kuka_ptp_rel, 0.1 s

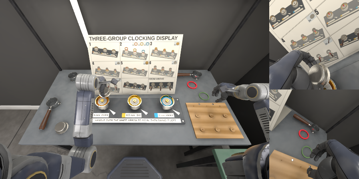R joints 93 56 -79 97 52 -66 7, 454 -461 121, -1 0 -100, 98 -17 -1, 26, tips 15 26 125, 24 68 126, 6 67 126, -10 40 66, -21 39 60. L joints -3 19 -1 105 -6 -88 9, 510 183 111, 0 1 -100, -99 -11 0, 54, tips 15 -11 124, 24 -81 125, 6 -80 125, -10 -43 56, -22 -42 51. Torso joints 664. Base. Head 0 53. Camera 107 -1 658, 60 0 -80, 0 -100 0

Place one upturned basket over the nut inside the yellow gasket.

R: GRIP(26.4)
L: PTP_REL {A1 -2.66, A2 -0.13, A3 -1.67, A4 0.15, A5 -1.61, A6 -0.51, A7 3.33}
L: GRIP(39.8)
